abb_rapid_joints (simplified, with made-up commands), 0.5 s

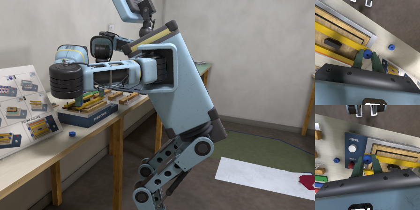R joints 130 15 -94 122 -83 84 -83, 342 -6 909, 1 0 -100, -16 99 0, 24. L joints 114 47 -78 129 91 -99 83, 392 179 911, 1 0 -100, -2 100 0, 24. Torso joints 363. Base. Camera 0 1232 1250, 4 -95 -29, -100 -6 6
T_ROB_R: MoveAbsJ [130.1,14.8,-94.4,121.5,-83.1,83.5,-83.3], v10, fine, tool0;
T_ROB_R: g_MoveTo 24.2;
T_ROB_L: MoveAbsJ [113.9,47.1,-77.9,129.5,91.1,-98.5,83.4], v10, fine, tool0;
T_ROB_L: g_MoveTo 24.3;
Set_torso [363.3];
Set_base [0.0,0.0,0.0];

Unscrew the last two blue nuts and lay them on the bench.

T_ROB_R: MoveAbsJ [128.2,14.6,-92.3,121.1,-83.6,86.4,-147.5], v20, fine, tool0;
T_ROB_R: g_MoveTo 18.5;
T_ROB_L: MoveAbsJ [114.7,47.5,-78.4,129.7,91.3,-97.8,148.1], v10, fine, tool0;
T_ROB_L: g_MoveTo 18.4;
Set_torso [361.7];
Set_base [0.0,0.1,0.0];
